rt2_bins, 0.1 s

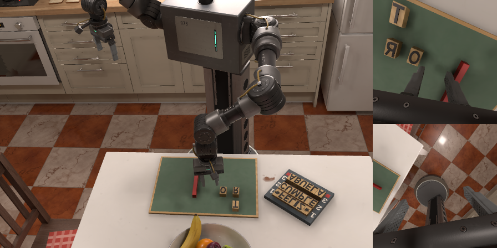R 371 -301 1192, 0 0 -100, -34 -94 0, 110. L 547 229 816, 0 0 -100, 50 -87 -1, 41. Camera 1389 721 1999, -62 -42 -66, -48 87 -10

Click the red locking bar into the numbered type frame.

0 128 128 128 128 128 128 0 132 118 126 126 128 123 160
